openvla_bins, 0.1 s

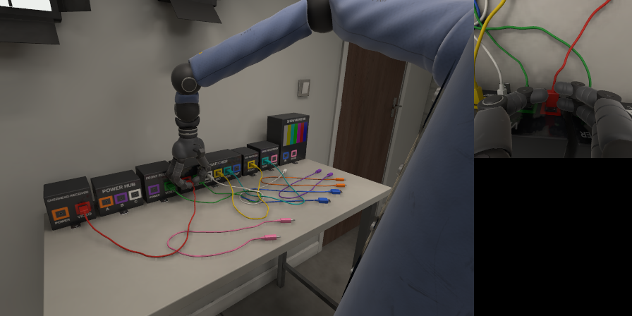R -163 94 888, -3 93 37, -79 20 -58, 11, tips 0 -19 159, 15 11 160, -15 18 161. Base. Camera 423, 0 -95 -33

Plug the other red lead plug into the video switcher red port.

128 128 129 128 128 128 0 128 129 127 128 127 127 128 127 127 128 128 128
